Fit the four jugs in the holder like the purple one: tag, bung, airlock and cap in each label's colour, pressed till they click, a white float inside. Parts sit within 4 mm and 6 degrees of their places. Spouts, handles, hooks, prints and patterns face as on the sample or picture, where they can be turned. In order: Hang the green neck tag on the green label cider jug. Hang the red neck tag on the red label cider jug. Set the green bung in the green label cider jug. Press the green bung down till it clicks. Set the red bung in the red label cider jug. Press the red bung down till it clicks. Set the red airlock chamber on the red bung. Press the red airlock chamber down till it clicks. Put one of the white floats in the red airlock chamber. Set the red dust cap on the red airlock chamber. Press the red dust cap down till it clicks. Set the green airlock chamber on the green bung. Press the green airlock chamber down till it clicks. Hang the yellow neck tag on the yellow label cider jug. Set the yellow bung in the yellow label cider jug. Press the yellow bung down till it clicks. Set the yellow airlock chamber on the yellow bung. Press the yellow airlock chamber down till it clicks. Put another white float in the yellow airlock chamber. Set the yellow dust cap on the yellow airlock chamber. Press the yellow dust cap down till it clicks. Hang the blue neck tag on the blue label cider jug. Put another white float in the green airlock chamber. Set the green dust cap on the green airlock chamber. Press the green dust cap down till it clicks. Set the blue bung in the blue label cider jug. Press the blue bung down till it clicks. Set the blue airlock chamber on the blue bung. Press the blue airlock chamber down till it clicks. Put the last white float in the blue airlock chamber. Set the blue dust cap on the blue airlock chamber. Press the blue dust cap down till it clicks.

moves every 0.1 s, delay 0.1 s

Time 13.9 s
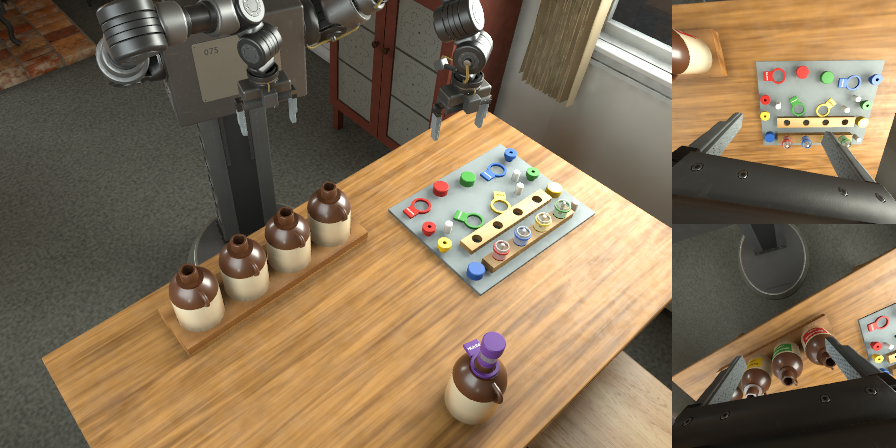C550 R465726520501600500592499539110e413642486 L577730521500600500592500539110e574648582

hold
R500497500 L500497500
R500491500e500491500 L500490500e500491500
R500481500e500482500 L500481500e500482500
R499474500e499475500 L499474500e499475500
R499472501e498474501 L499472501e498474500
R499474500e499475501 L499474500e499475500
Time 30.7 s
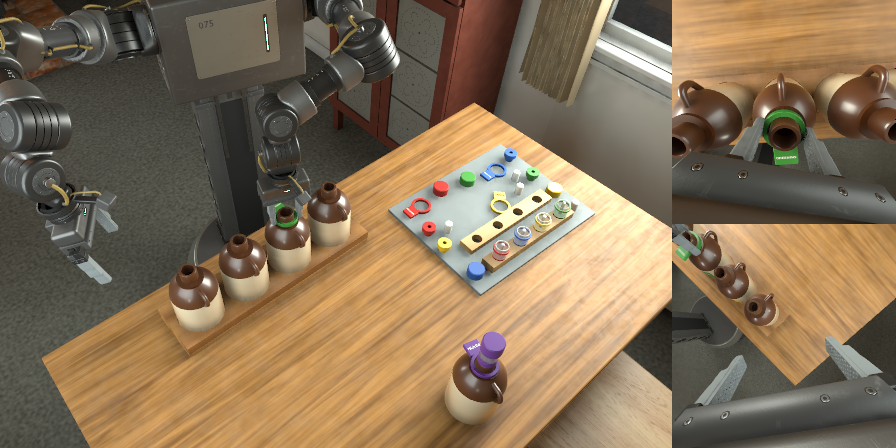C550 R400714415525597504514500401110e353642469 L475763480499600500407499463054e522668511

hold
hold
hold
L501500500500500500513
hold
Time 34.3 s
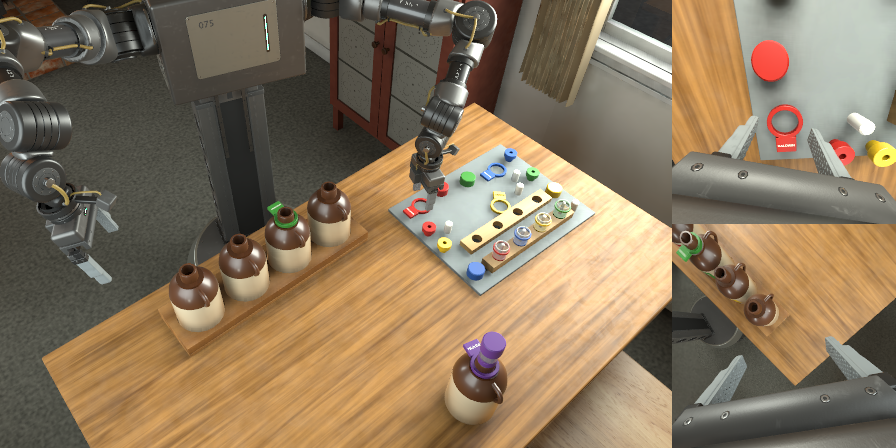C550 R400714415525597504514500401110e353642469 L565798529500600500535500406070e588691572

hold
L499507499
L499514498500501500500
L499517499
L500515499e497505493
L500511500e498505496
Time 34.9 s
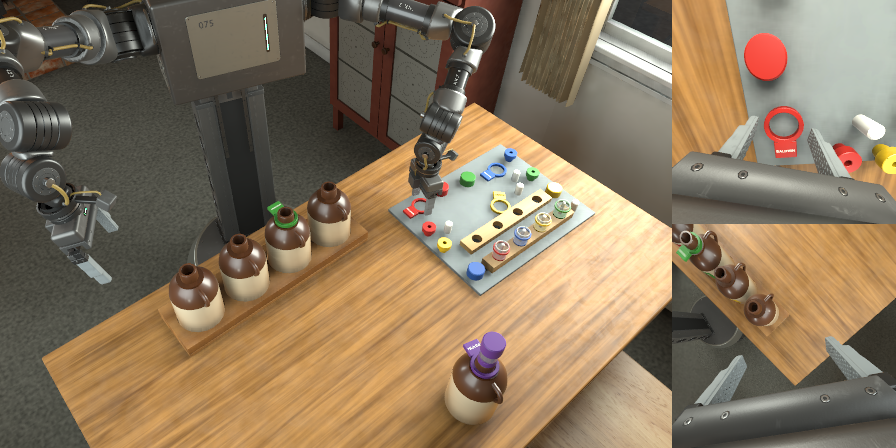C550 R400714415525597504514500401110e353642469 L565803528500600500534500406070e587694570

L500507500e499503498
hold
hold
hold
L499500500500500500479
hold
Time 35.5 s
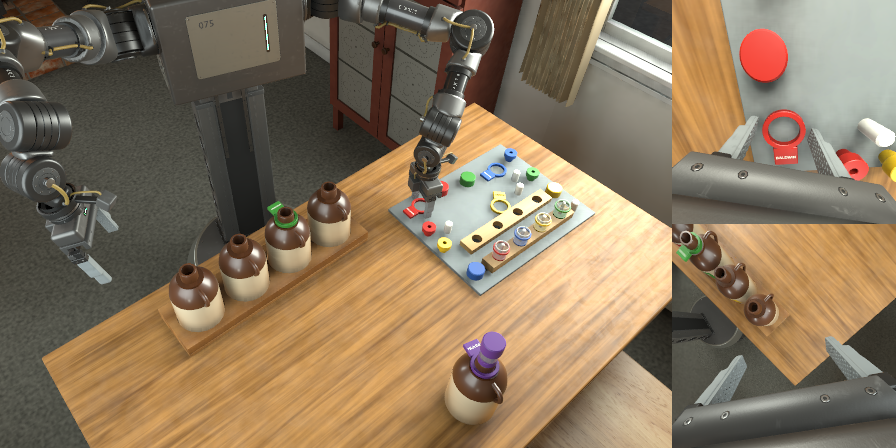C550 R400714415525597504514500401110e353642469 L565805528500600500534500406070e587695569

hold
hold
L500498500
L500492500
L499484499500501500494
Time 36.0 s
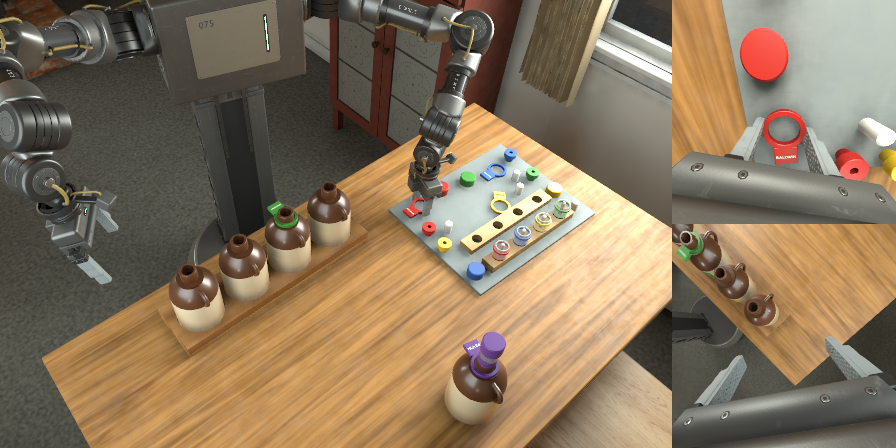C550 R400714415525597504514500401110e353642469 L564805528500600500534500406054e587695569

L495469498500504500500
L489456495500508500500
L480446492500513500500
L471444489500519500500e495465487
L464445485500524500500e490464478
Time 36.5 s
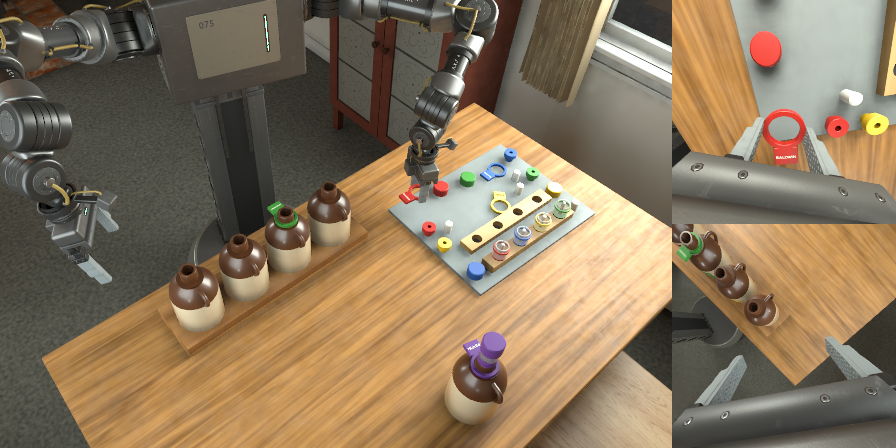C550 R400714415525597504514500401110e353642469 L558784526500600499518499402054e587683569

L459449483501527500500e485463470
L455453481501529500500
L452457481501532500500
L450460480500534500500
L448463479500535500500
